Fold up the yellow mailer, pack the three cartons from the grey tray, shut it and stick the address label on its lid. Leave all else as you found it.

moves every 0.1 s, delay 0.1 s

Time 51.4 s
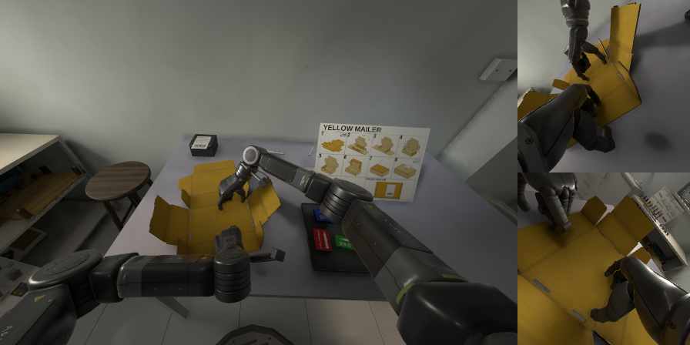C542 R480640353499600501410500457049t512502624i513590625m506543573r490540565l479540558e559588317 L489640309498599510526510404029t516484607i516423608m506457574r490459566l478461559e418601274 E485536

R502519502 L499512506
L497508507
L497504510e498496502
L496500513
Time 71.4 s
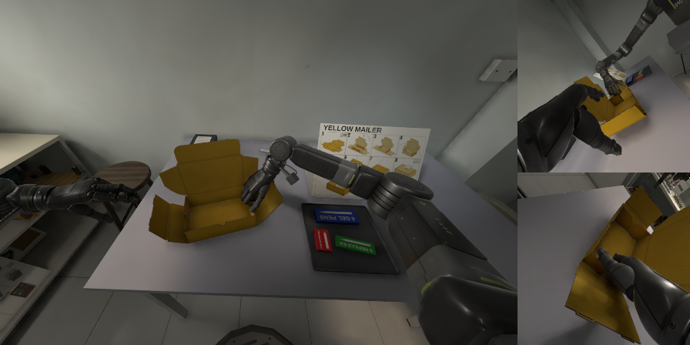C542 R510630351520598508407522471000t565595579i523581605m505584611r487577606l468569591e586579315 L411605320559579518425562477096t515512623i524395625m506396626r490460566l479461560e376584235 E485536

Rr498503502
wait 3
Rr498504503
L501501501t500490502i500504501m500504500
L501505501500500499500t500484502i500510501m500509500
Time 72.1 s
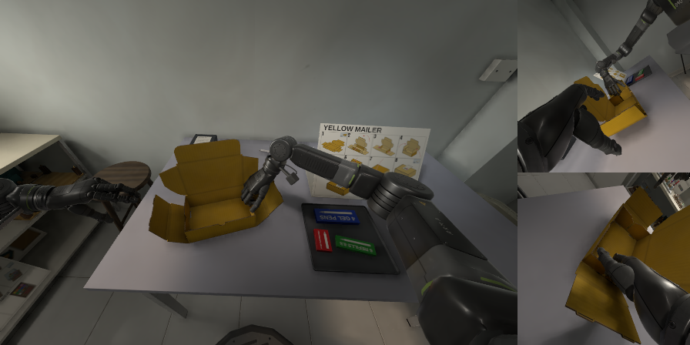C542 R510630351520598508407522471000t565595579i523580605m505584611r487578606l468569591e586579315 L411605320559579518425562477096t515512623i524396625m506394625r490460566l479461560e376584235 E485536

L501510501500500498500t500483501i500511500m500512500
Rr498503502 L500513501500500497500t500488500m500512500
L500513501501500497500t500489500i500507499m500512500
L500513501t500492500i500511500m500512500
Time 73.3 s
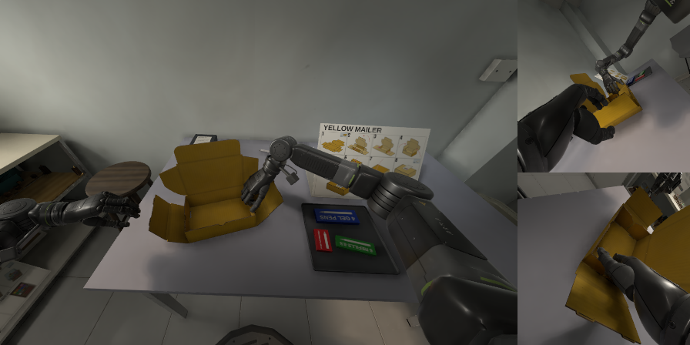C542 R510630351520598508407522471000t565595579i523580605m505584611r487579606l468569591e586579315 L410618321566572520431569479044t515481624i524422625m506422625r490460566l479461560e380591237 E485536

L520531506502500492500e521531508
Ri502503502 L530523509502500492500e519527507
L538509511501500494500e514518504
L544499513
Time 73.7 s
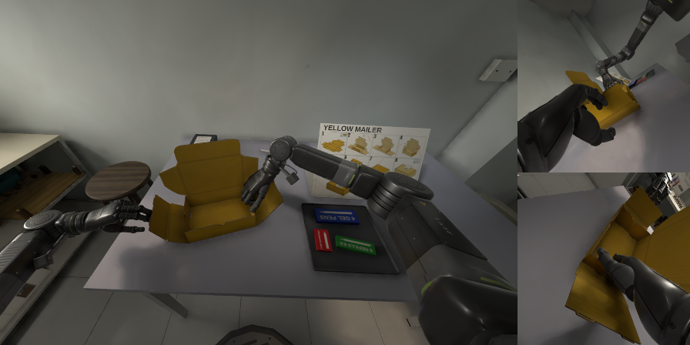C542 R510629351520598508407522471000t565595579i523579605m505584611r487578606l468569591e586579315 L418627323573565522438576481046t515484624i524422625m506422625r490460566l479461560e386601239 E485536

Ri503503502 L544497513500500499500t500499500i500501500
L538497512501500498500t500494500i500503500m500502500r500500499l500500499
Rr498503501 L530497509501500496500t501487498i500506499m500506499r500500497l501500497
L526495508502500495500t500501500i500501500m500501500r500500499l501500500
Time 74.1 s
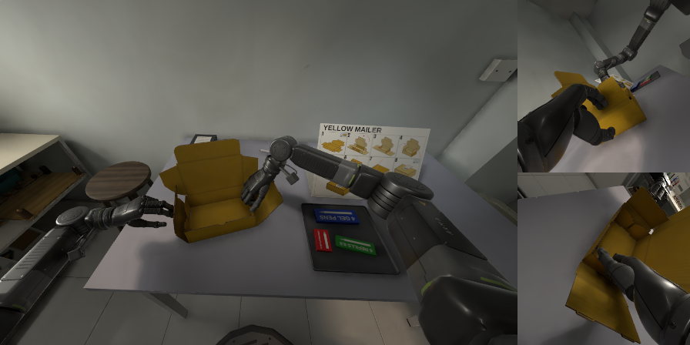C542 R510629351520598508407522471000t565595579i523580605m505584611r486578606l468569591e586579315 L433626328575563522440578482042t515481624i524424625m506423625r490460566l478461559e390605241 E485536

L524494507502499495500t500504500i500499500r500500501l500500501
R504513499i502503502r498503502 L521493507501499496500t499507501i500496501e505504503
L518493506l500500501
L516494505499500502500i500497500
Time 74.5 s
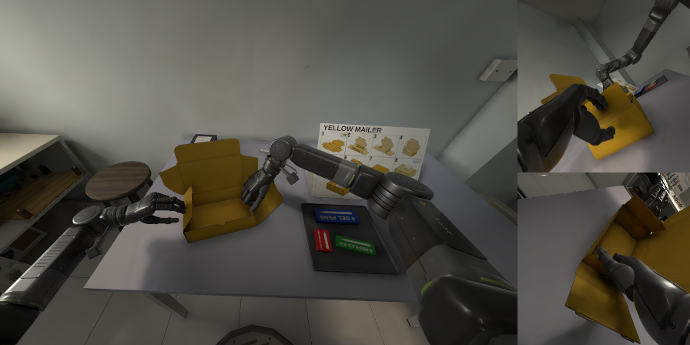C542 R510629351520598508407522471000t565595579i524580605m505584611r487578605l468569591e586579315 L442624330578558524445582483042t515482624i523425625m506424625r490460566l478461559e393608242 E485536

L515497504498500507500
Ri501502502 L511499504497500512500
Rr499503503 L507500503496500514500i500501500m500499501
L504500502497500510500
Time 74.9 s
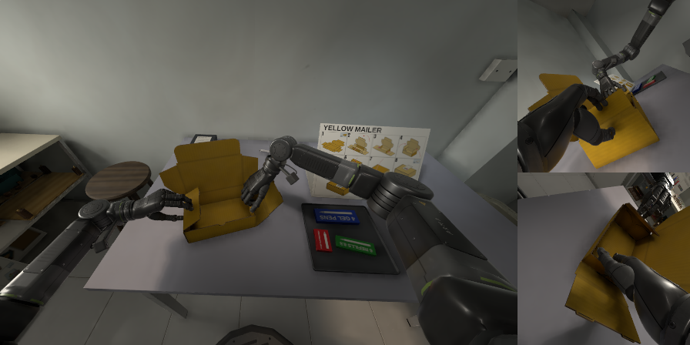C542 R510630351520598508407522471000t565595579i523581605m505584611r487578605l468569591e586579315 L446623331572566522437575481044t515483624i523423625m506424625r490460566l479461560e392607244 E485536

hold
hold
Ri502501501
hold
Rr498502502 L502501501499500505500m500498501
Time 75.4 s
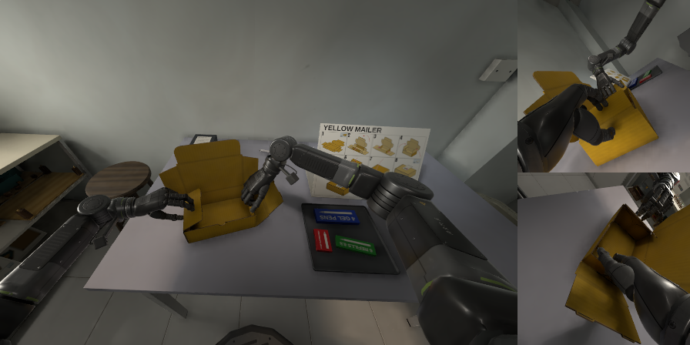C542 R510630351520598508407522471000t565595579i523581605m505584611r487578606l468569591e586579315 L446623332568570521433571479044t515483624i523424625m506424625r490460566l479461560e391604244 E485536

L504501501497500511500
Rr497502502 L506501502495500516500
L508501502494501518500m501499501
Ri502501501 L508503503494500519500e493478512
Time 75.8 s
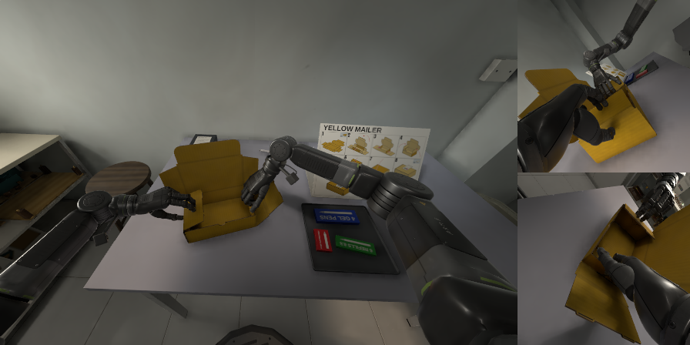C542 R510630351520598508407522471000t565595579i523581605m505584611r487578606l468569591e586579315 L447623332560578518425563477044t515483624i523424625m506424625r490460566l479461560e389601245 E485536

L507503502495500519500e494478513
Rr497503501 L506504502495500518500m500499500e496479513
L506505502495500518500
L506508502494500518500
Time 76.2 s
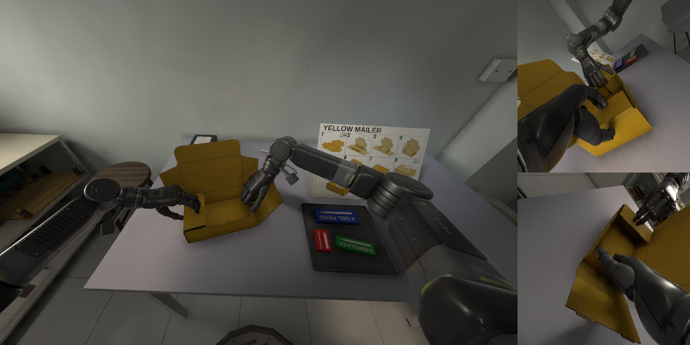C542 R510630351520598508407522471000t565595579i523580605m505584611r487578606l468569591e585579315 L448625332540591512413541474044t515483624i523424625m507423626r490460566l479461560e387593250 E485536

L506511502495500518500i500501500m500501500
Ri502501502 L504512502496500514500i500505500m500502500
L501511501497500509500m500501500
Rr498502502 L499509500t500498500i501500500m499501500
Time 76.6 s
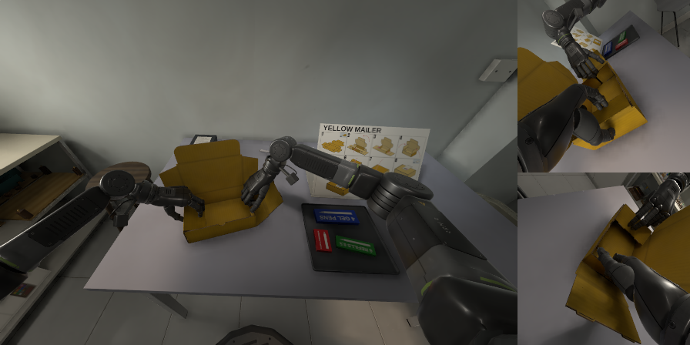C542 R510630351520598508407522471000t565595579i523580605m505584611r487579606l468569591e585579315 L449629332519598506406520472044t515484624i523425625m507423625r490460566l479461560e387588255 E485536

Ri502502502 L498507500t501491499i500501500m499503499r500500499l500500499
L498506500i500502500m500504499r500500498l500500498
Ri502503502 L497505500501500499500m500504499
L498504500501500497500i499504499m500504499r500499498
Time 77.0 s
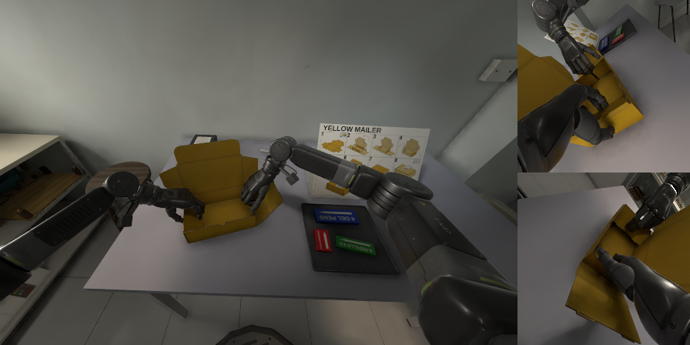C542 R510630351520598508407522471000t565595579i523579605m505584611r487578606l468569591e585579315 L449632332516599504406516471038t515479624i524427625m506426625r490460565l479461559e388589256 E485536

L497503500502500495500t500494499i499505499m500504499l501499499
Ri502503502 L497502500501500495500t500494499i499505499r500499498l501499498
L496502500502500495500t500492499i500505499m500503500
Ri502503502 L497502500501500495500t500491499i500505499m500503500l500500499
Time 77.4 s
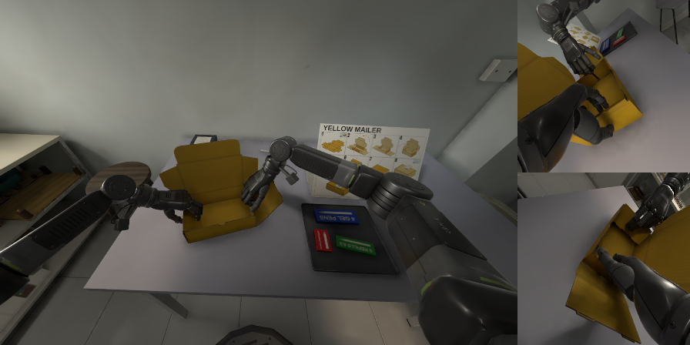C542 R510630351520598508407522471000t565595579i523580605m505584611r487578606l468569591e585579315 L448633332520598506406521472032t515477623i523430625m506429624r490459563l479460557e387590254 E485536

Rr498502503 L498501500502500494500t500491498i500506499m500504499r500500499l500500499
Ri502503502 L498501500502500494500t500491499i499507499m500505499
L499501500502500494500t500490498i499507499m500506499r500500499
Rr498503502 L499501500501500496500t500489498i499507499m500505499
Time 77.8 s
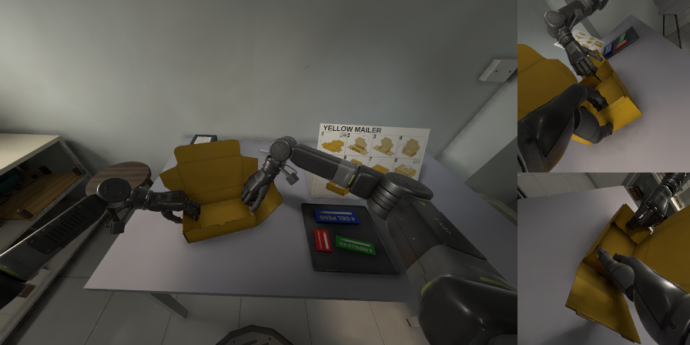C542 R510630351520598508407522471000t565595579i523580605m505584611r487577606l468569591e585579315 L447633332526596508408528472026t515473623i523432625m506432624r490459562l479460556e387592252 E485536

Lt500488497i500508498m500506498r500500499l500500499
Lt500487497i500508498m500506498
Lt500486496i499508498m500506498r500500499
Lt501485496
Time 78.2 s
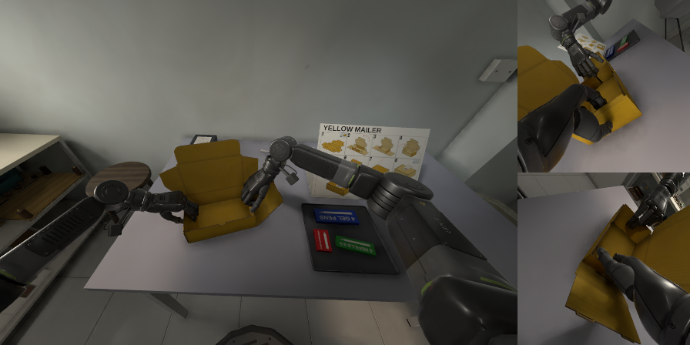C542 R510630351520598508407522471000t565595579i523581605m505584611r487577606l468569591e585579315 L447633332529595509409531473019t515470623i524436624m506436623r490459561l478460555e387593251 E485536

Ri502501501 Lt501484495i499508498m499506498
Rr498504501 Lt501482495i499509498m499507498r500499499l500499499
Lt501481494i499510497m499508498
R504512500 L502503501t501480494i499511497
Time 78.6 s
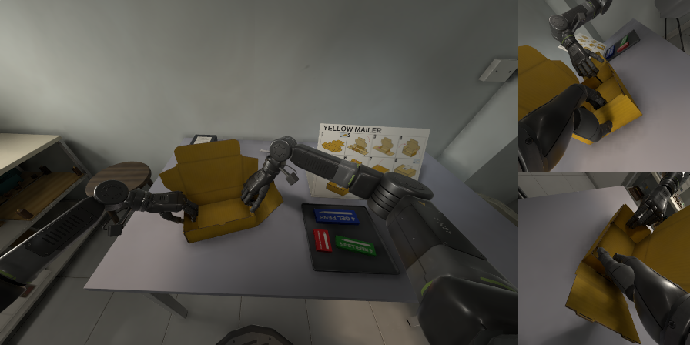C542 R510630351520598508407522471000t565595579i523581605m505584611r487578606l468569591e586579315 L446633332529595509409531472017t515469623i523437625m506437624r490459560l478460554e387593251 E485536

R504510500 L502508501t501480493m500509497r500500499
R504509500r498502502 L502514501t501479492i498511496m500509496l501500499
L502519501t501478492i498511496r500500499
Ri502501501r498501502 L502521501498500503500t503476491m499509496
